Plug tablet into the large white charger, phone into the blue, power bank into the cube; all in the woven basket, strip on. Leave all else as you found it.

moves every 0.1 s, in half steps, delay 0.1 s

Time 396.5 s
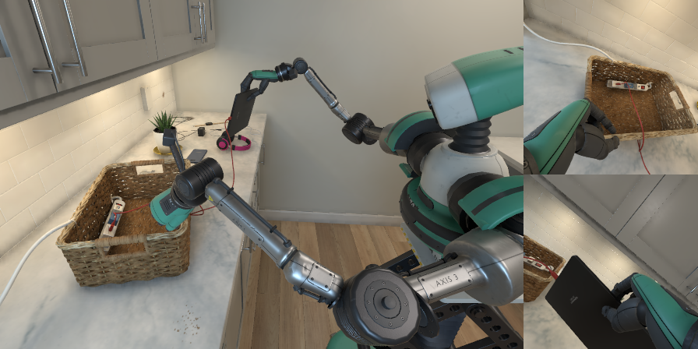C528 R482568522450587500413450499000t519544622i522560626m508557625r488553621l473553608e589594521 L450597394504557582586457526000t515463624i516443625m506456574r490460566l479461560e538590320

R448494416504486498500
R451494419503486501500l502499500
R454494420503486501500
R454494420503486501500
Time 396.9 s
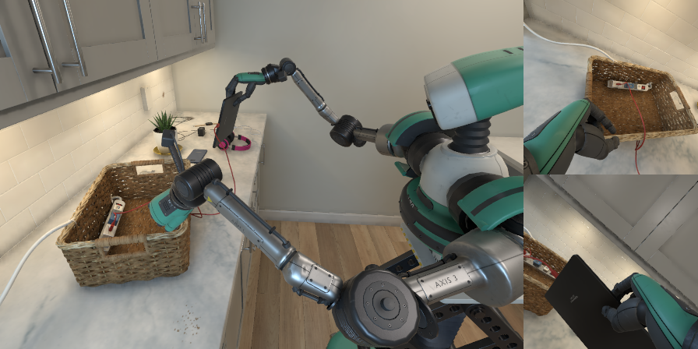C528 R471567504451587498413451489000t519544622i522560626m508557625r488553621l475553609e576594515 L449597394504557582586457526000t515463624i516443625m506456574r490460566l479461560e538590320

R452494421504488498500
R451496419504488498500
R451494419503486501500
R452494421503486501500
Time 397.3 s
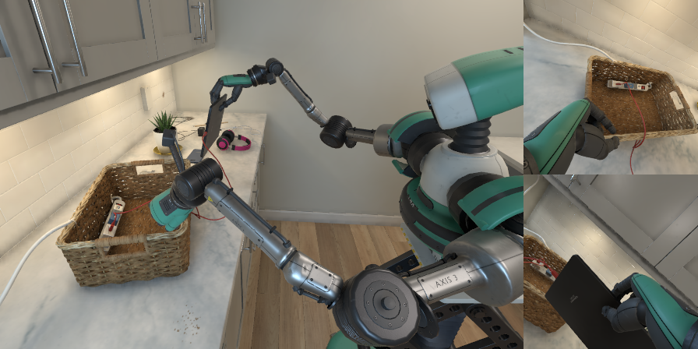C528 R460567487453588495414453479000t519544622i522560626m508557625r488553621l475553609e565591506 L449597394504557582586457526000t515463624i516443625m506456574r490460566l479461560e538590320

R452494421503486501500
R454494420502486499500
R452496421502486499500l502498499
R451494419503486501500
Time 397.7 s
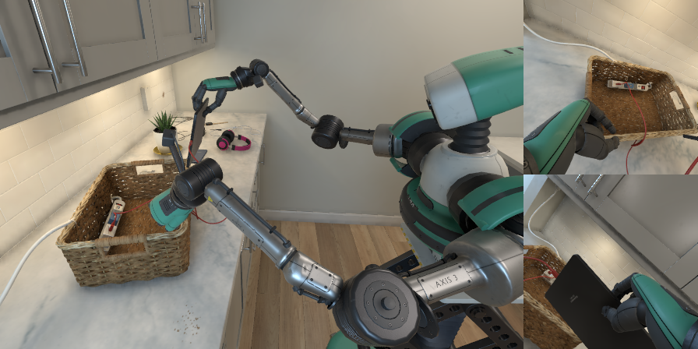C528 R449567470455589492416455470000t519544622i522560626m508557625r488553621l475553609e555587495 L449597394504557582586457526000t515463624i516443625m506456574r490460566l479461560e538590320

R451494419503486501500
R453494418504488500500i496463477m497484490l501500499
R454494420504488500500
R452494421503486501500
